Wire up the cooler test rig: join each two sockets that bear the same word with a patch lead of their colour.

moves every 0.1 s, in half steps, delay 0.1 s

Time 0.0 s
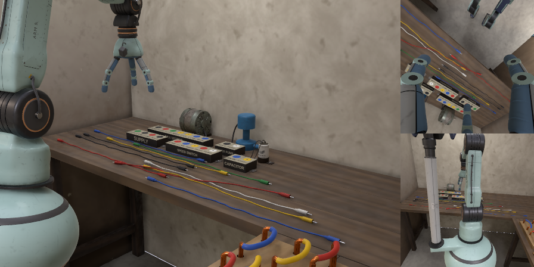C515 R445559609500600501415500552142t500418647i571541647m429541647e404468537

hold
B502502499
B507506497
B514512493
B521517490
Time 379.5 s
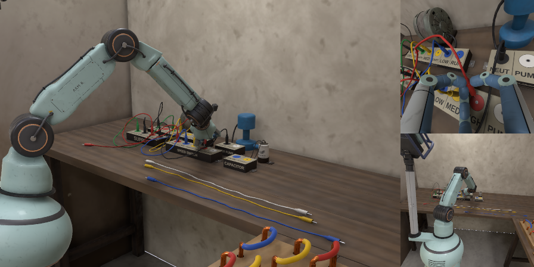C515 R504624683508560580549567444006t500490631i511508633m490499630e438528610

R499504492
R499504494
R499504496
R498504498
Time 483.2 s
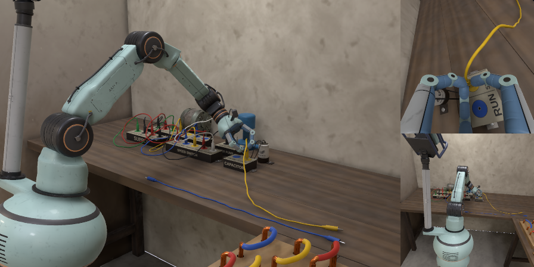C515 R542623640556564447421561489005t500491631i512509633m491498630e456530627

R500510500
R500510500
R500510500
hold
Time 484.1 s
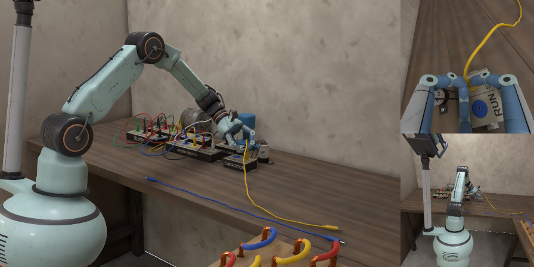C515 R542624640556564448421560489006t500490631i512507632m491498630e456531627

R501494494530506528500t500494502m494507503
R501492496536506533500i502502501m498506502
R501490496539506538500
R501492496541506538500t500501500i501500500
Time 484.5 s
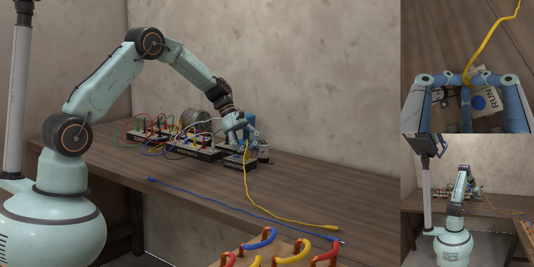C515 R542624640539583461410544504017t500483633i514508633m485506633e457526620

R500492498539506536500t500501500
R500492498538506535500i500499500
R500496500536506533500
R502500500529506526500
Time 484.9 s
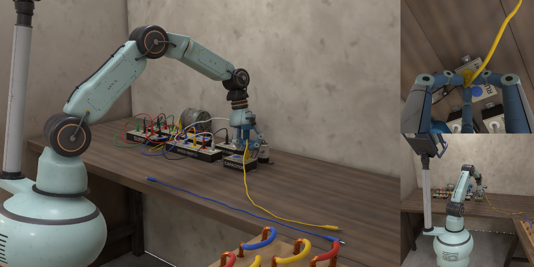C515 R541622640513598486403515517017t500484633i515508633m486508633e462526613

R500500500518504515500
R500500500
hold
hold
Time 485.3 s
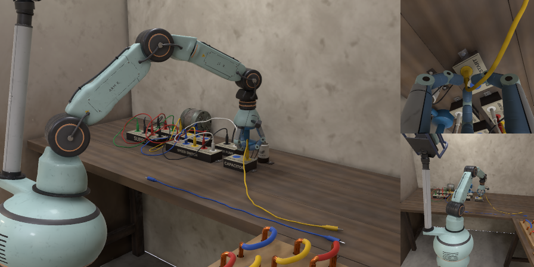C515 R541622640500600500402500521017t500484633i515508633m486508633e465528609

hold
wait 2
R498502498
hold
R500500500
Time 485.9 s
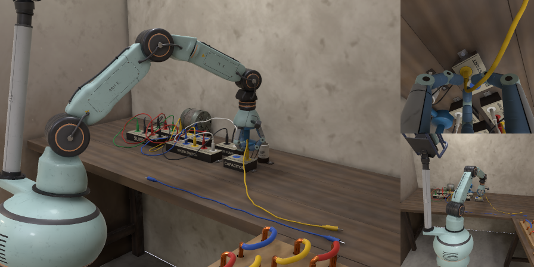C515 R541622640500600500402500521017t500484633i515508633m486508633e465528609

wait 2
R502502498t500505500i495498500m504497500
R506504499
Rt500505500i495498500m505497500
Rt500505497i494496496m507497496
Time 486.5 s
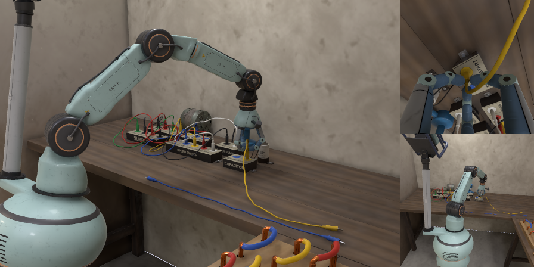C515 R541623640500600500402500521010t500487633i512507633m488506633e466528609

Rt500501499i499499499m501500499
Ri499499500m501500500
R500504500t500501500
R500510500
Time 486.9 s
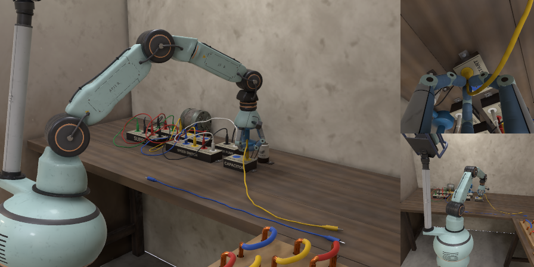C515 R541623640500600500402500521006t500489633i510506633m490506633e466529609

R500514500i498499499
R500520500m501499500
R500524500i498498500
R500526500t500502500i498498500m502499500
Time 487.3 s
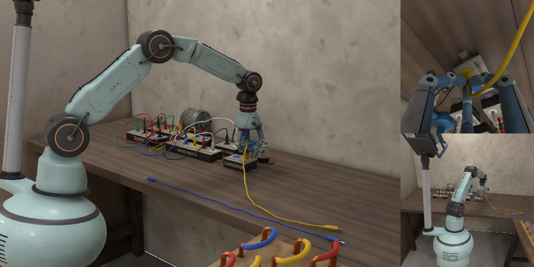C515 R541624640501600500402501521006t500489633i510506633m490506633e466529610

R500524500
R500530500t500502499i497498498m503498498
Rt500503498i495497497m505497497
hold
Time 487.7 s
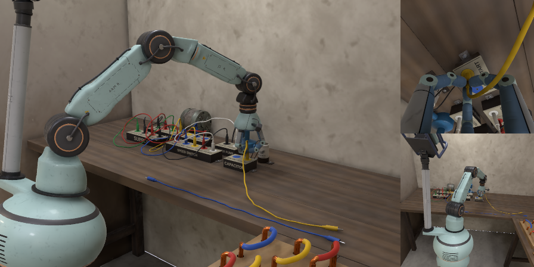C515 R542625640501600501402501521007t500489631i510506631m490506631e467529610

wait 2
R500516500
R500508500
R500502500
R500498500
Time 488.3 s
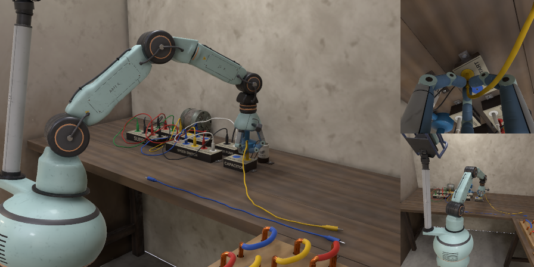C515 R542625640501600500402501521007t500489631i510506631m490506631e466529610

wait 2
Ri496497497m504498497
Rt500501499i499499499m501499499
Rt500499500i501501500m499501500
Rt500496500i503502500m497502500
Rt500494500i505503500m495503500
Rt500485501i513507500m487508500
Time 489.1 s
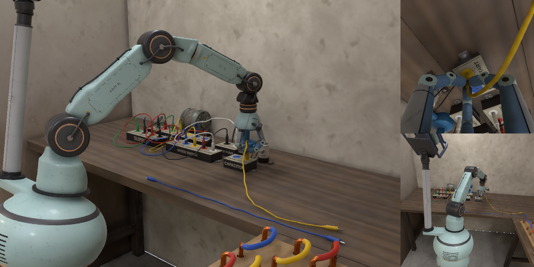C515 R542625640500600500402500521009t500488632i511507632m489506632e466529610

Rt500487501
Rt500491500
hold
hold
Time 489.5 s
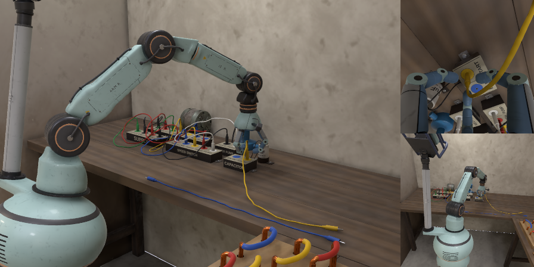C515 R542625640500600500402500521036t500473633i522513632m478513632e466529610

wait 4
R500498500
R500492500
R500484500
R500470498
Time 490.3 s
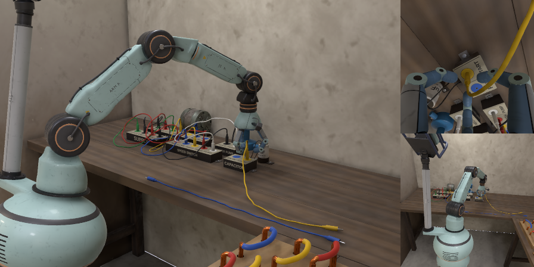C515 R542624640500600500402500521039t500472632i524514632m476514632e466529610

R498458498
R496446497
R495440495
R491440491
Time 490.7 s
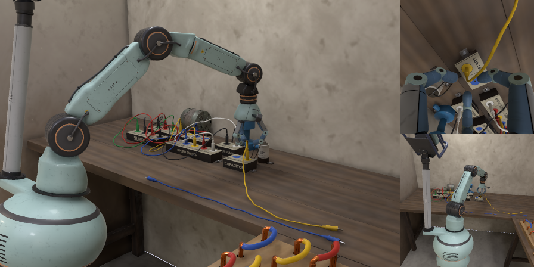C515 R541615640501600500402501521039t500472632i524514632m476514632e464526608

R490440486
R486450484
R486460484
R489472488
